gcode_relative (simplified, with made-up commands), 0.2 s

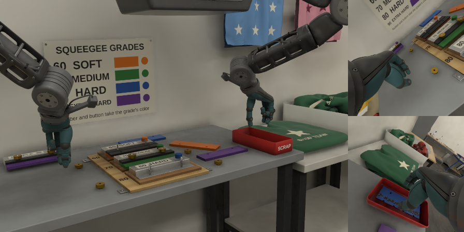R 97 -392 939, 9 -3 -100, -8 -100 2, 55, tips 15 12 125, 23 82 125, 6 82 125, -10 40 66. L 112 301 945, 0 0 -100, -97 24 0, 13, tips 15 -33 124, 24 -62 126, 6 -61 126, -10 -40 66. Base. Camera -773 578 1236, 80 -56 -21, -58 -82 -3

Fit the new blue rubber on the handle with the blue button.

T1 G91 G1 X13.1 Y11.9 Z3.7 A0.8 B2.6 C3.5 S61.1
T1 M100 (thumb) 0.0 -1.9 0.0
T1 M100 (index) 0.0 1.6 0.0
T1 M100 (middle) 0.0 1.6 0.0
T2 G91 G1 X0.0 Y0.0 Z0.0 A0.0 B0.0 C0.0 S13.5
